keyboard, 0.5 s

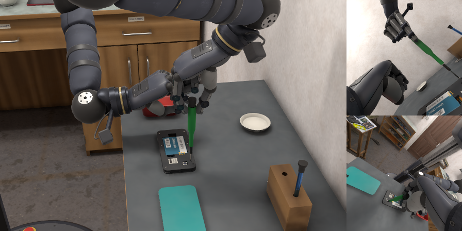R 35 463 720, 0 100 8, -100 1 -2, 2, tips 16 36 125, 16 62 125, 7 45 63, -10 43 56, -22 42 51. L 38 528 832, 85 49 20, -51 86 5, 0, tips 21 -44 81, 17 -48 124, 6 -44 74, -10 -40 66, -23 -38 60. Base. Camera 1489, 0 56 83, 100 1 0

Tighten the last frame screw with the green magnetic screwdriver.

R> d2 s1 e35 x2
